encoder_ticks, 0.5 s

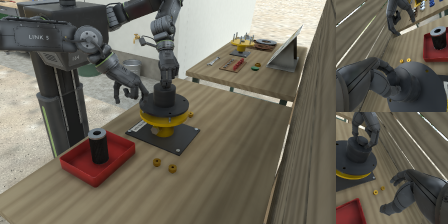R joints 121 61 -117 117 86 -50 29, 508 -199 239, 0 1 -100, 87 50 0, 60, tips 12 3 104, 20 76 105, 5 76 105, -9 34 55, -18 33 50. L joints 118 28 -117 109 84 -40 41, 508 1 221, 1 1 -100, -71 70 0, 27, tips 13 -19 104, 20 -58 105, 6 -58 105, -9 -36 47, -18 -35 43. Torso joints 756. Base. Camera 906 -682 572, -42 75 -51, 86 51 4
3422,2746,712,3379,3026,1483,2374,60,12,3,104,20,76,105,5,76,105,-9,34,55,-18,33,50,3386,2369,718,3283,3007,1591,2517,27,13,-19,104,20,-58,105,6,-58,105,-9,-36,47,-18,-35,43,756,0,0,2048

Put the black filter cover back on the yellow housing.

3422,2743,713,3381,3022,1483,2380,60,12,3,104,20,75,105,5,76,106,-9,34,55,-18,33,50,3385,2374,716,3286,3005,1592,2516,12,14,-37,99,19,-51,103,5,-50,102,-9,-36,47,-18,-35,43,757,0,0,2048
